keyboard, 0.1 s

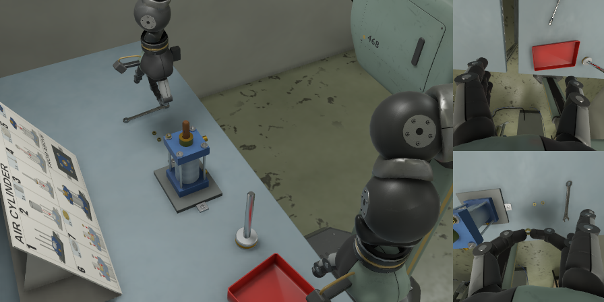R -132 835 975, 0 100 1, -46 0 89, 4, tips 0 -12 129, 23 88 140, 0 10 131, -23 78 144. L 192 656 337, 0 100 0, -47 0 88, 126, tips 0 76 145, 23 -74 147, 0 -74 147, -23 -74 147. Base. Camera 996, 3 72 69, 100 -4 0

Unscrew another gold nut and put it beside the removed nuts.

R> f7 e4 x3
